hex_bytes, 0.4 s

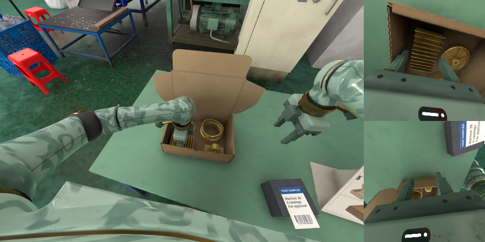R 330 394 236, -4 100 -1, -6 -1 -100, 56. L 2 553 296, 1 100 1, 18 -1 98, 77. Base. Head 11 54. Camera 608, 0 81 58, 100 0 0

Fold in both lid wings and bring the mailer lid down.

6F54255D97DE70D8CA7EB82E82F3D880E7B580E7E0800800800800800
